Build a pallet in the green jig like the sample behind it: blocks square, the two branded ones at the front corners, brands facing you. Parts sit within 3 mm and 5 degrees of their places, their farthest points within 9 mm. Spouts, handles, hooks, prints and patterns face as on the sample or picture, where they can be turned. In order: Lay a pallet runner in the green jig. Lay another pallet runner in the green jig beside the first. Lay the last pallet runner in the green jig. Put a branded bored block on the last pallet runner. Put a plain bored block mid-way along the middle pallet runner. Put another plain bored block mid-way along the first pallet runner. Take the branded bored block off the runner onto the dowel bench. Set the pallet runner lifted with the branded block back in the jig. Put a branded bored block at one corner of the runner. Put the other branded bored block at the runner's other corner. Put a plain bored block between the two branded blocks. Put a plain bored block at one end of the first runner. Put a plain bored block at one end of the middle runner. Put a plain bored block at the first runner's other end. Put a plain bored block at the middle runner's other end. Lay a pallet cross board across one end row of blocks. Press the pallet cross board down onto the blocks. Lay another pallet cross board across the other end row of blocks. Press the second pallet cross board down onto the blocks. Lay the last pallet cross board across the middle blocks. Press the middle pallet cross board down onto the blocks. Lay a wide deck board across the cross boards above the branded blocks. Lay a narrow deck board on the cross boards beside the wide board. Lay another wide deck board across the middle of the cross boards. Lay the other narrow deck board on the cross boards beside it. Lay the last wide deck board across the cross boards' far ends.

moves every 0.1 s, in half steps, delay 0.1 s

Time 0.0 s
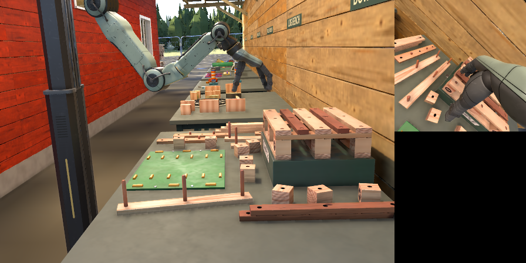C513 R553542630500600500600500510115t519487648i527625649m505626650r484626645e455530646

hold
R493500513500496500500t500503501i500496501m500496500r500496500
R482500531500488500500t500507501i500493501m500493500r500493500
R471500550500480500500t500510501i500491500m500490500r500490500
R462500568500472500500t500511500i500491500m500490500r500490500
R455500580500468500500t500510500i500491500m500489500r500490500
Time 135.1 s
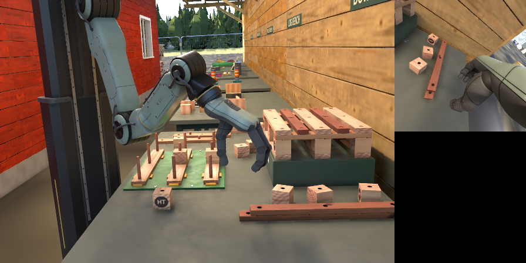C513 R525569465500600501593500462068t519513649i527599650m505599650r484600646e447557526

hold
hold
R499498502
hold
hold
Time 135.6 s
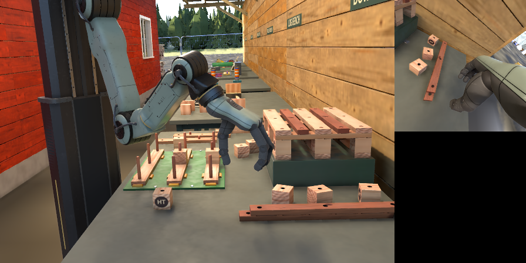C513 R525568465500600501593500463068t519513649i527599650m505599650r484600646e447557526

hold
hold
B500500500
R500506500
R500518500e500518500
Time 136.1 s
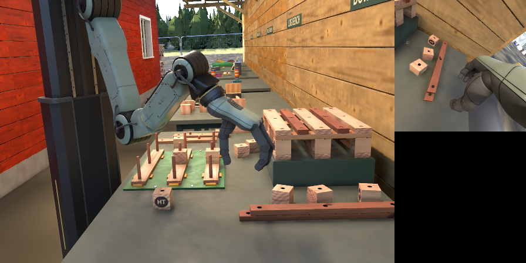C513 R525569465500600501593500463068t519513649i527599650m505599650r484600646e447557526

R500532500e501536498
R500544500e500544500
R500552500e497544503
R500550500e497542503
R500540500e500540500
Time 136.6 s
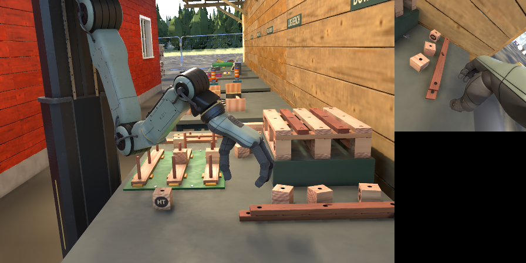C513 R525581465500600501593500463068t519513649i527599650m505599650r484600646e447568526

R500538500e500540500
R500540500e500540500
R500538500e500540500
R500534500e502538499
R500524500e505536495
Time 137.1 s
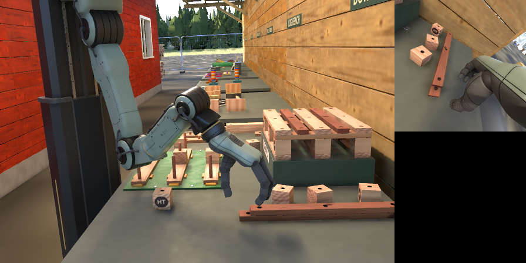C513 R525592465500600501593500463068t519513649i527599650m505599650r484600646e447580526

R500512500e504522495
hold
hold
hold
hold
R521500506
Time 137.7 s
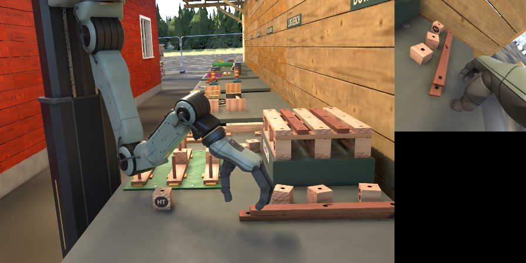C513 R525594465500600501593500463068t519513649i527599650m505599650r484600646e447582526

R544498514500498500500
R565498520
R580498524500496500500
R590496527
R595496531498496499500
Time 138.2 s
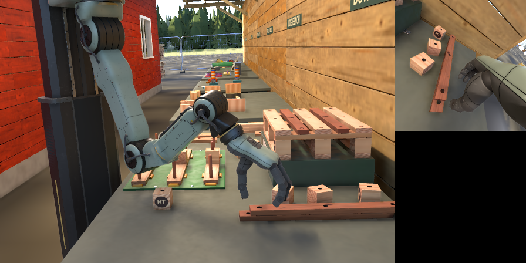C513 R542593470500600501594501465068t519513649i527599650m505599650r484600646e457579524

R597496531499496498500
R597496531501496498500
R598496529501496498500
R598494529499496498500
R598496529499496498500
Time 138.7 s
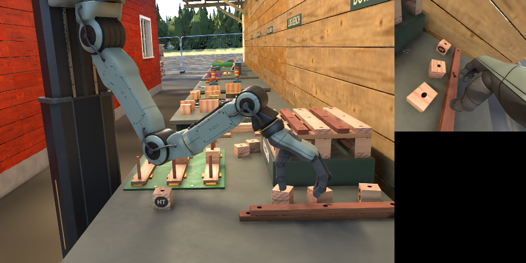C513 R569592478499600501595501468068t519513649i527599650m505599650r484600646e474570523

R597496531499496498500
R598496529499496498500
R598496529499496498500
R598496529501496498500
R596498529501496498500
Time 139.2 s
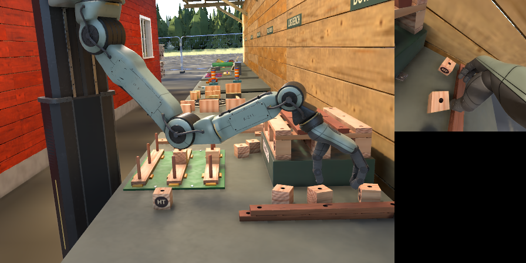C513 R596591487499600500596501472068t519513649i527599650m505599650r484600646e493556523

R584500526499496498500
R569502521
R550508516499498496500
R533512507
R518512503
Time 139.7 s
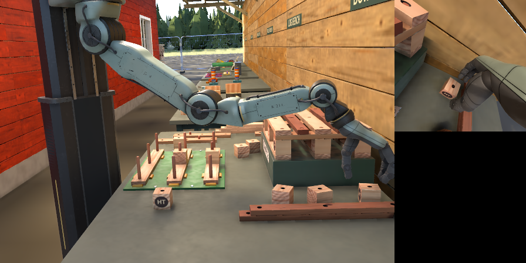C513 R616593493499600500597501475068t519513649i527599650m505599650r484600646e505542524

R508506500
R502504501
R500500500500500500500
hold
hold
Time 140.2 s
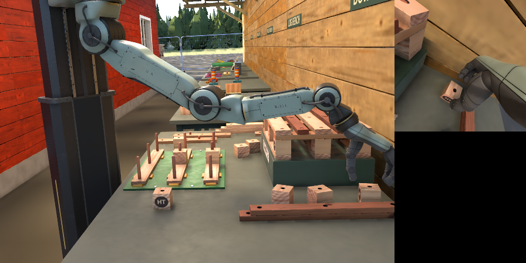C513 R617594494500600500597500475068t519513649i527599650m505599650r484600646e506541524

R501514498
R502528499500502500500
R502538499
R501540498t500503500i500498500m500498500r500498500
R501532498t500507500i500495500m500495500r500495500
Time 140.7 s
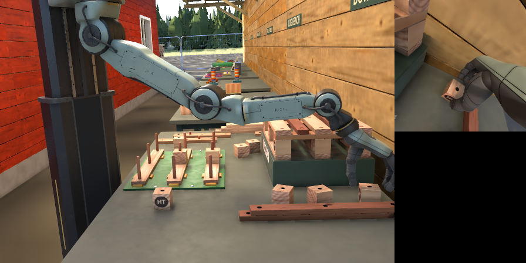C513 R618601493500600500597501475068t519513649i527599650m505599650r484600646e506540524

R500520500t500509500i500492500m500491500r500492500
R500512500t500511500i500490500m500490500r500490500
Rt500510500i500489500m500489500r500489500
Rt500509500i500489500m500489500r500489500
R500500500t501504499i500497499m500499499r500496500
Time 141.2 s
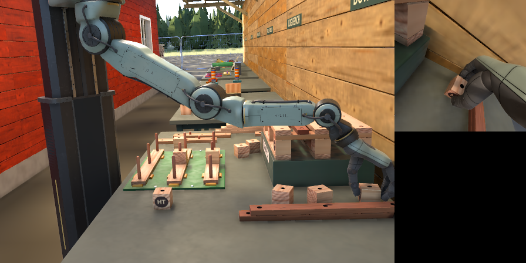C513 R618605493500600500597500474046t519523649i527588650m505588651r484586646e506539524

Rt502520496i499492498m500497498
Rt503533491i499485496m501494497
R500496500t503534490i499481495m501490497
R498478499t503535490i500478495m501487497
R494456498500502500500i500477494m500486496r500497500
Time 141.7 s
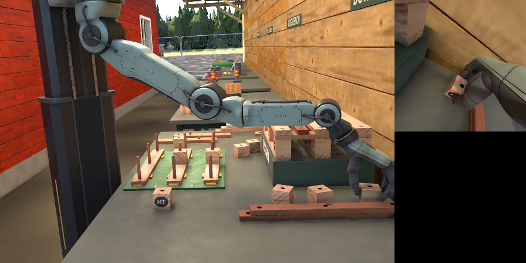C513 R618604493500600500597500474044t520526648i527588650m505589650r484583646e506540524

R479446494500504500500
R465444490500504500500
R454452487500506500500
R441464481500508500500
R431474479501508502500
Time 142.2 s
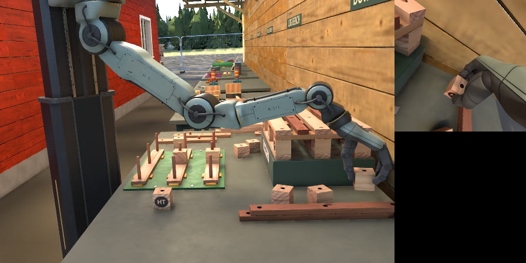C513 R609590491501600500595499470044t520525648i528588650m505588650r484581646e498551524

R420480476501510502500
R406486474499512502500
R397490469501514502500
R397492469501514502500
R397492469501514502500
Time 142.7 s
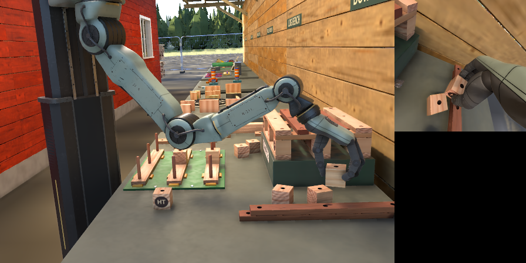C513 R584585483501600500591499460044t520525648i528588650m505588650r484581646e482566524

R397492469501514502500
R397492469501512502500
R397492469499512502500
R397492469499514504500
R397492469501514504500
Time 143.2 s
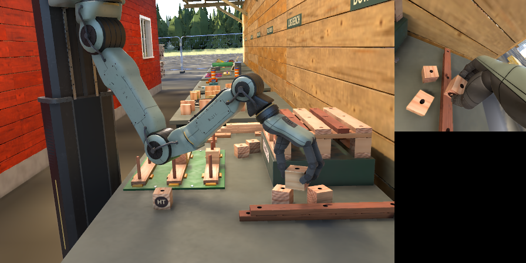C513 R556583475502600499586498448044t520525649i528588650m505588650r484581646e465576525

R399492468501514502500
R399492468501514502500
R397492469501514502500
R397492469501514502500
R406494472499512502500
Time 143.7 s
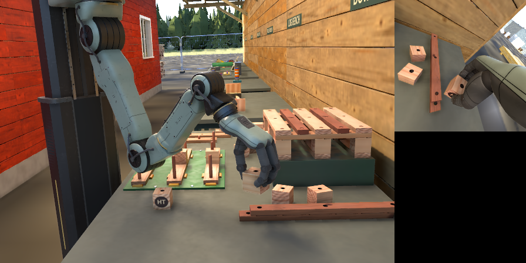C513 R527580467501600500578499437044t520525649i528588650m505588650r484581646e452581525

R422494476499510502500
R441496481501508502500
R460498487
R479500492499502502500
R492500498
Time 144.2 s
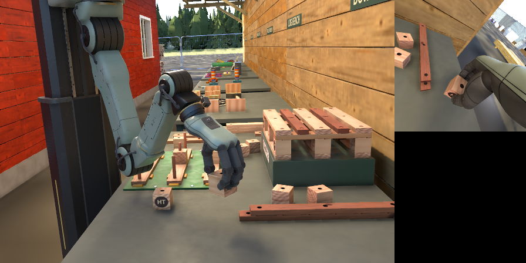C513 R510579462501600500573500432044t520525649i528588650m505588650r484581646e446583525

hold
hold
Rt502535490i499478495
R501494498e502492499
R500480500e502480499
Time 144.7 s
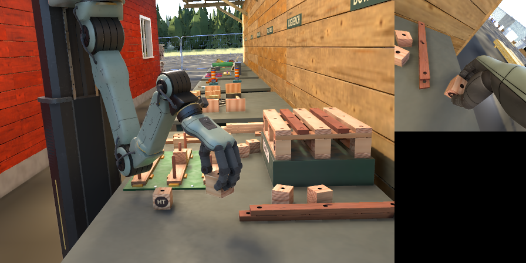C513 R509578461500600500573500432044t519525649i527588650m505588650r484581646e446582525

R500466500e502466499
R500456500e503458497
R500450500e505456495
R500452500e504458495
R500460500e502460499
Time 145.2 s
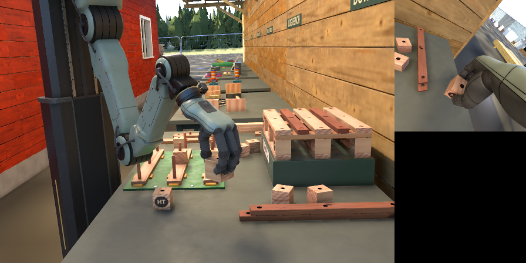C513 R509566461500600500573500432044t519525648i527588650m505588650r484581646e446571524

R500464500e499462502
R500460500e500460500
R500460500e500460500
R500462500e499460502
R500472500e496462507
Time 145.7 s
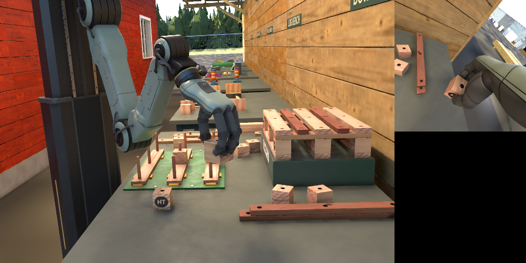C513 R509555461500600500573500432044t519525648i527588650m505588650r484581646e446560524

R500486500e494476507
hold
hold
R500498500
hold
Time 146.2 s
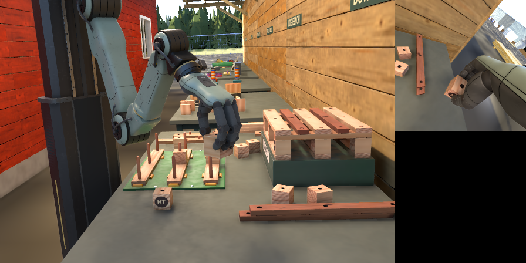C513 R509554461500600500573500432044t519525648i527588650m505588650r484581646e445557525

hold
B500500502
B500500508
B500500516
B500500524
R501498502 B500500531
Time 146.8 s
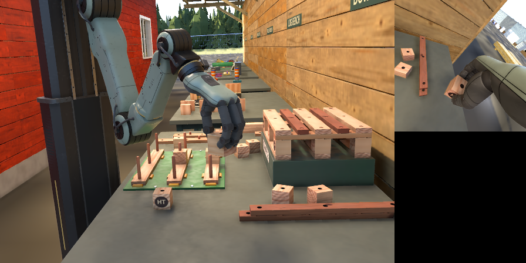C513 R514554466500600500576500435044t519525648i527588650m505588650r484581646e447557527

B500500537
B500500543
R502500501 B500500548
B500500553
B500500557
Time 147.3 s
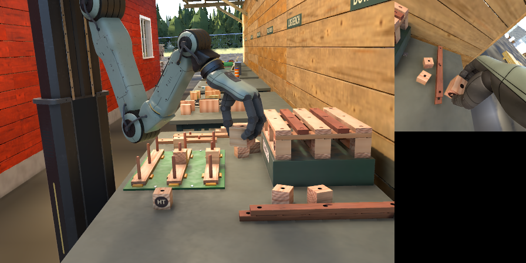C513 R530554486500600500586500449044t519525648i527588650m505588650r484581646e453557534

B500500560
B500500563
B500500565
B500500566
B500500566
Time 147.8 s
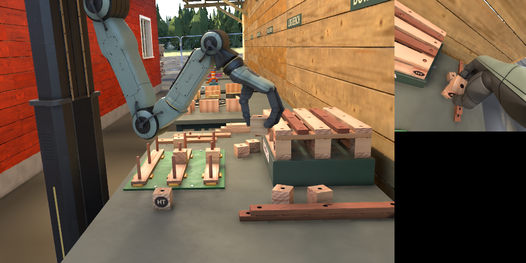C513 R546554518500600500596500472044t519525648i527588650m505588650r484581646e460557546

B500500565
B500500563
B500500560
B500500557
B500500553
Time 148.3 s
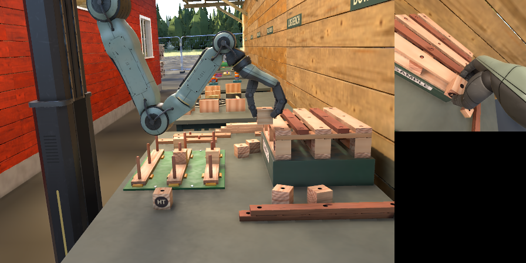C513 R553554552500600500600500495044t519525648i527588650m505588650r484581646e463557559

B500500549
B500500544
B500500537
B500500531
R499500498 B500500524
